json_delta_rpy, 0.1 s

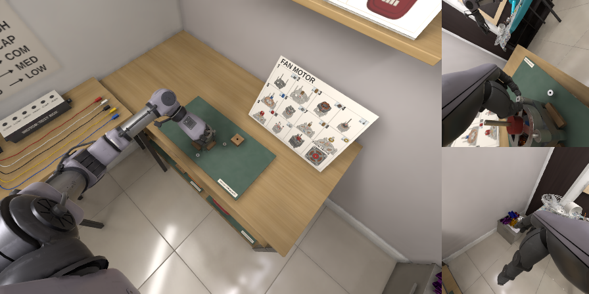R 403 -362 247, 31 13 -94, 38 -92 0, 96, tips 15 -12 123, 26 105 124, 5 106 125, -16 106 122, -40 102 103. L 450 375 104, 34 -16 -93, 10 99 -13, 4, tips 14 -34 124, 22 -59 125, 5 -45 63, -12 -43 56, -28 -40 51. Base. Head 43 63. Camera 206 43 834, 33 31 -89, 68 -73 0

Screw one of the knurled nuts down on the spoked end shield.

{"left": {"position": {"x": 0.4, "y": -0.3, "z": 0.1}, "rotation": {"roll": 0.0, "pitch": 0.0, "yaw": 0.2}, "grip": 0.05}}
